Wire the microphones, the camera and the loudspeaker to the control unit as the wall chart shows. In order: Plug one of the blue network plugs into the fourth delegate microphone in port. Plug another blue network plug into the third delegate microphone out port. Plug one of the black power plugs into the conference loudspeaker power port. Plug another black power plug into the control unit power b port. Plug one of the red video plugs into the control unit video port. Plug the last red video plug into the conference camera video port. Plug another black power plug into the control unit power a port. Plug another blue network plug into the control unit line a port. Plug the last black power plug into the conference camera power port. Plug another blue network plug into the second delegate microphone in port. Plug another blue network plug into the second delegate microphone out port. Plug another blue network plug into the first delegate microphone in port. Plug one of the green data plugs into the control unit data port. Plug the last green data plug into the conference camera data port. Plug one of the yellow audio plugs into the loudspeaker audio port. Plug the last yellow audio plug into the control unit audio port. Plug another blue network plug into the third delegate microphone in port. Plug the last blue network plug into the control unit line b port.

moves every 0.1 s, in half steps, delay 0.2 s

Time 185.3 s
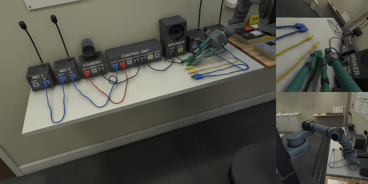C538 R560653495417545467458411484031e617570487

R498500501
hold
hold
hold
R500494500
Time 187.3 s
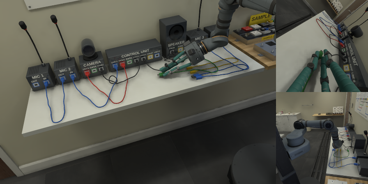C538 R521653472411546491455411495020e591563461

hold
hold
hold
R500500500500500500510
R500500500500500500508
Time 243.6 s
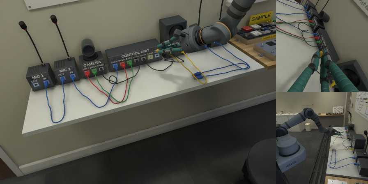C538 R518619470429545554464411527014e598536412

B502502500
hold
hold
hold
hold
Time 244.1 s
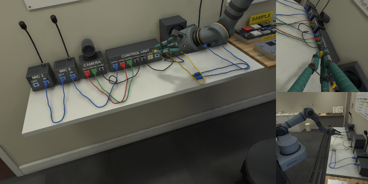C538 R517619470429545554464411527014e596536412

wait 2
R500502500500502500500
R498514505500510500500
R494526513500522500500
R494538517500530500500
R492544518500536500500
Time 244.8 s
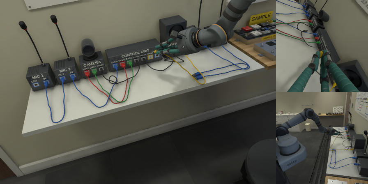C538 R516622471433545559467411530014e593539410

R493546520500538500500
R495546519500538500500
R495546519500538500500
R495548519500538500500
R493548524500536500500
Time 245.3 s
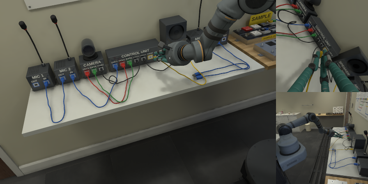C538 R514634477457545578479411540014e578552406

R492546529500530500500
R492540533499518498500
R492528533500508500500
R494512522
hold
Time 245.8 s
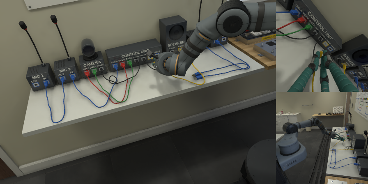C538 R512645485476545586487411543014e567567409

R499500498
hold
hold
hold
hold
hold
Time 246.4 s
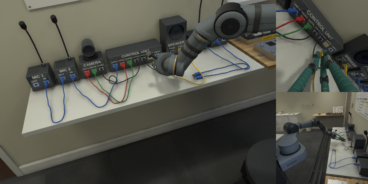C538 R512645486476545586488411543014e567568409

hold
R501500502
hold
hold
R501500502
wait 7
R494498524497504499500
R486498546496506500500
R483500554496504500500
R485500545
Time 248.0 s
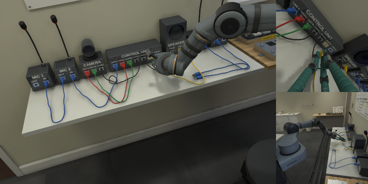C538 R511645489478546586488411544014e566568413

R489498532500500500500
R493498524
hold
R499500509
hold
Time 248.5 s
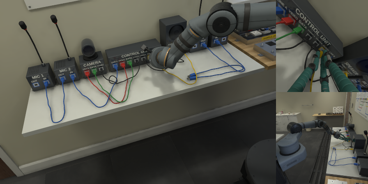C538 R508645498479547586488412546014e565570419

hold
hold
R498500512
R495500519
R493500526
R493500531
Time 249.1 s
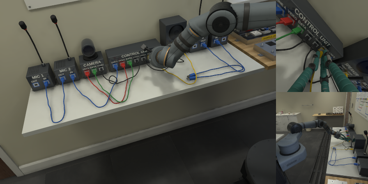C538 R508645499479547586488412546014e564570420

R495500530
R497500520
R500500511
R504500500
R504500499
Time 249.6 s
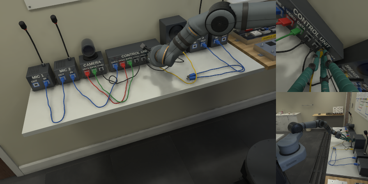C538 R507645500479548585488412547014e564570421

hold
hold
hold
R504500499500502500510
R504500499500502500508
hold
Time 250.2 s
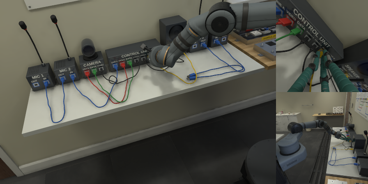C538 R508645500479547586488412546014e564570421

hold
hold
hold
hold
R506478489
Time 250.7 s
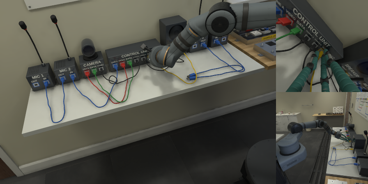C538 R508645500479547586489412546022e564570421

R518460476
R546462464498500501500
R576480459497502499500
R590490460495504498500
R590496460495506498500e547462466
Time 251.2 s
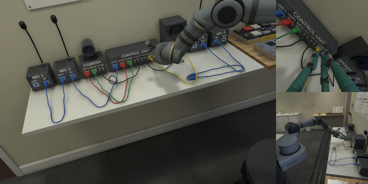C538 R517638493479548585489412547022e570558415

R591500459
R593504457497504499500
R594510460497506497500
R590518462497506497500
R587526463497506497500
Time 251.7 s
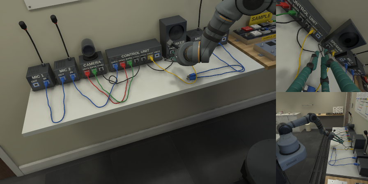C538 R542638482481552583489415551022e583549407

R578534464
R559542476497504499500
R536546488
R514540499
R503534501
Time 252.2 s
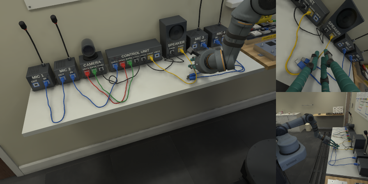C538 R559648474483554582490416553022e589552404

R501518502
hold
R500500500
hold
hold
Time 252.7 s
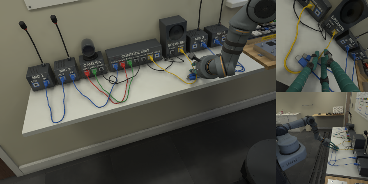C538 R560652474484554583490416553022e589556405

hold
hold
R500498500500500500485
hold
R498498501
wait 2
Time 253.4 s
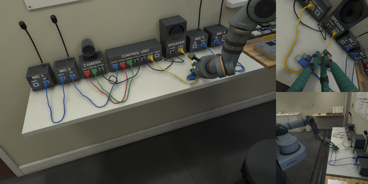C538 R560652474484554583490416553010e589556405

hold
R500496500
R495478504500504500500
R488462507500508500500
R470466510500516500500
R452482510500524500500
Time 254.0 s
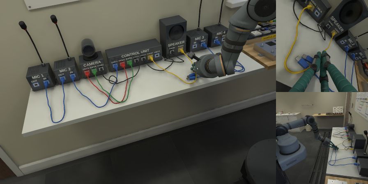C538 R559649475485554583491416553006e588552405

R444494510500528500500
R443502508500528500500
R449514507500524500500
R458528508498518501500
R472536505498512501500
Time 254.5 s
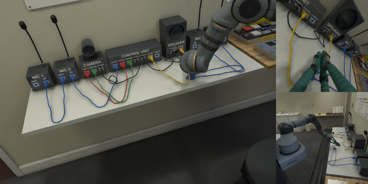C538 R545646478507554584504416554006e572558405

R484532502500506500500
R492520501
hold
R500500500
hold
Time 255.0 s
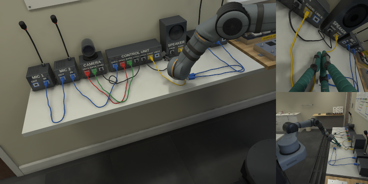C538 R540652479513554583507416553006e567567406

R500500500499500503519
hold
R500500500500500500500
hold
R500500500
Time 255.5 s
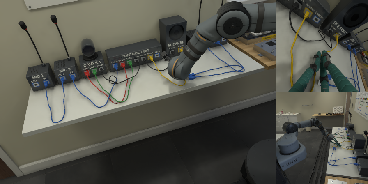C538 R540652479512555583508416554015e568566406

hold
hold
hold
R498478490
R497454482500498500503
R500440483500488500500
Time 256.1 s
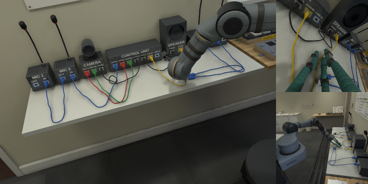C538 R540652478512554583508416554025e568565406

R506440489502478499500
R510450498502472499500
R510462504504468499500e550452495
R511468506504468499500e556460499
R511470506503466501500
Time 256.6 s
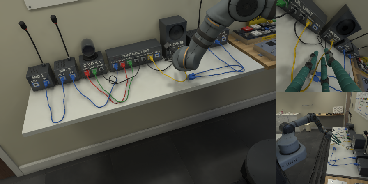C538 R541638476497554584498416554028e577548402

R511468506503466501500
R512470508502466499500
R509470507502466499500
R509468507503466501500
R509468507503466501500
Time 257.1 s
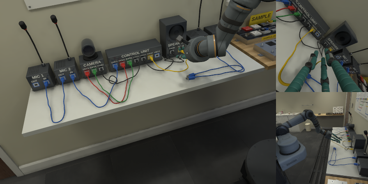C538 R544630477470552580481415549028e593538406

R510470509503466501500e547466537
R509472507503466501500e539466543
R509476507503470501500e537468539
R507480506500476500500e529476534
R504484505500482500500e519482527
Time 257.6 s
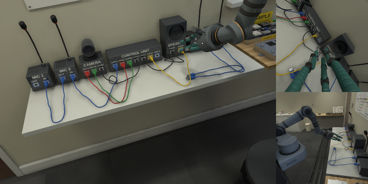C538 R547622479446550567469414539028e606529415

R501494502500490500500e509494516
hold
hold
hold
B499499500
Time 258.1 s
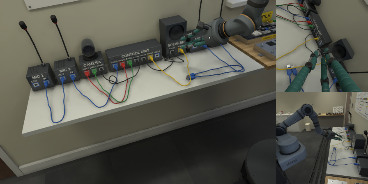C538 R548619479439550561465413536028e609527419

B493494500
B483486501
B476479501
B476480501
B486489500
R494502496
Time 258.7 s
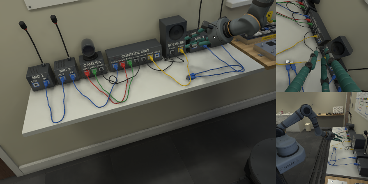C538 R558619482439550561465413535028e620527421

hold
hold
hold
hold
hold
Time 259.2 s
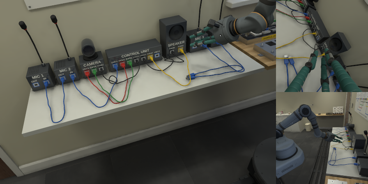C538 R560619483439550561465413535028e621527422

R505510496500490500500
R512518491503478501500e512508541
R519526488503470501500
R517532484501464502500
R519532482501462502500e530528576
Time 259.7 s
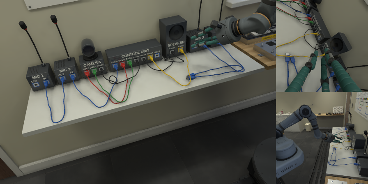C538 R562621481433549555461413531028e623529429

R520532481501462502500e527526584
R519534482498460501500
R519532482499460503500
R520530481501462502500
R520532481501462502500
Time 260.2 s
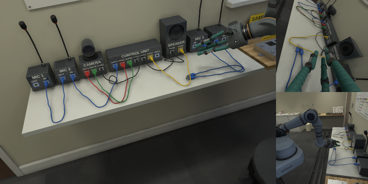C538 R566630477417548529455412516028e632537448

R519532484499462503500
R519532484499462503500
R515536483500464500500
R509542484500468500500
R499546487500480500500
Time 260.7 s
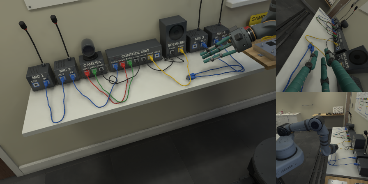C538 R571638471411546499454411500028e639547461

R491540495500492500500
R490524497
hold
hold
hold
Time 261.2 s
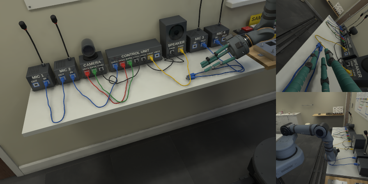C538 R570648469412545488455411494028e637556466

hold
R472498505500508500500
R444496510500516500500
R434502507500518500500
R443508508500518500500
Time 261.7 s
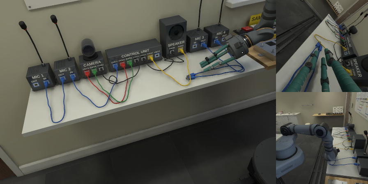C538 R565647470411545493455411496028e633555463

R463516504
R486520501
R498516501
R503508503500502500500
R511506511
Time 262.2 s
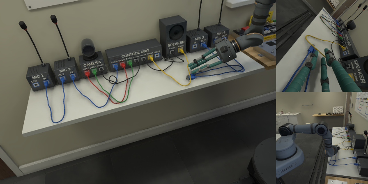C538 R556650471411545499455411500028e626559460

R523506519
R530506522e527502509
R532506520
R528502517
R527500519
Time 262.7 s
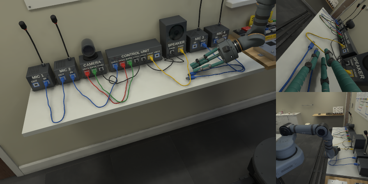C538 R561651474411545500455411500027e630559462

R521490515
R516480509
R518478502502490499500
R523488499500482500500
R526496500500480500500
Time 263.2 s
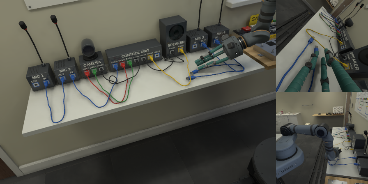C538 R567647477411545498455411499028e635556465

R525502499500480500500
R523502497500482500500
R521502498500484500500
hold
hold
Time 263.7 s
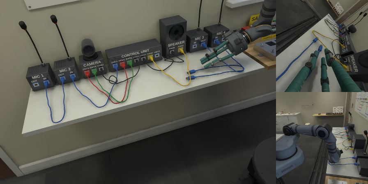C538 R573647477412545484456411492028e639557472

R499500498
hold
hold
R477504496499494498500
R453510491499488498500e461516498
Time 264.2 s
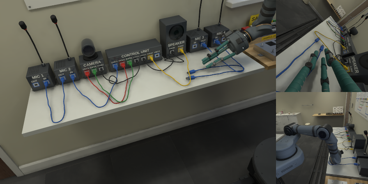C538 R574647477413545482456411490028e640557472

R440516490500486500500
R442516489501486502500
R458520493500492500500
R477524496500496500500
R491516499
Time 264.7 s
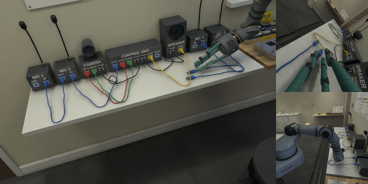C538 R562651475415545472457411486028e628563473

hold
hold
hold
hold
R500502500502502499480
R501502502
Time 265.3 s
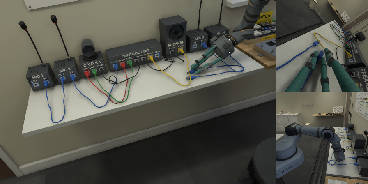C538 R560653474416545471457411486028e627565473

hold
R501500502
hold
R504496500
R519486505
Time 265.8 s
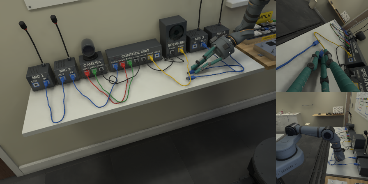C538 R560653475415546472457411485019e627565473

R537474513e532482505
R555466523498502501500
R559458535498508501500
R537440550500518500500
R511426560500528500500
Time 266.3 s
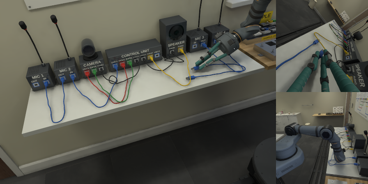C538 R569647478415545474457411486019e636558475

R496426560500534500500
R497436557500536500500e507446465
R499452546499538503500
R501468536499538503500
R502486527501538502500
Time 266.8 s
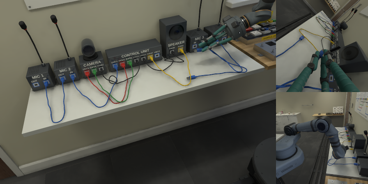C538 R572629494411546499454411499019e639541467

R504494522500538500500
R507502517500538500500
R506506515500540500500
R505508513500540500500
R506510510500538500500
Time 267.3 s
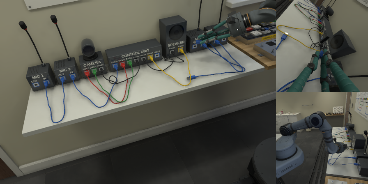C538 R573627500417545534458411517019e637537458

R507512508500538500500
R507514506500540500500e463512450
R505516502502540499500
R504520499502540499500
R504524494500540500500
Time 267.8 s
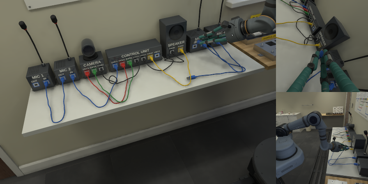C538 R575631503434545560467411531019e629539446

R503528492500540500500
R504528490500540500500
R504530488500538500500
R501532491500538500500
R499534496500534500500
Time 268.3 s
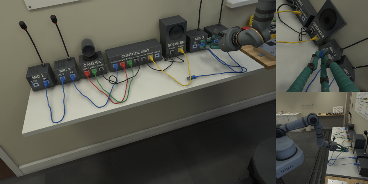C538 R577637501457546578479411540019e614546434

R494532511500524500500
R491526525500512500500
R492516523
hold
hold
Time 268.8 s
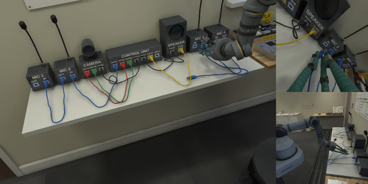C538 R577645504476546586488411544019e605554430

hold
hold
hold
hold
hold
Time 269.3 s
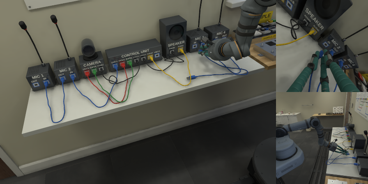C538 R576645504475546586487411544019e605554431

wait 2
R494498524501500497500
R488498546
R485500549499500498500
R488500541499500498500
R490498530
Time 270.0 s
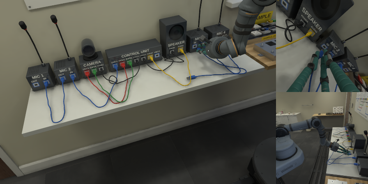C538 R574645512477546586486411544019e604555435

R494500522
R496500512
hold
R500500504
hold
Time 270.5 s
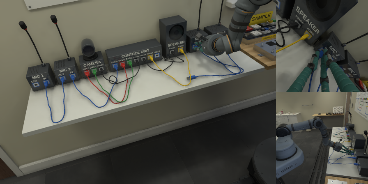C538 R573645516477546586486411544019e604555438

hold
R498500512
R495500519
R493500526
R492500529
R495500526
R496498521
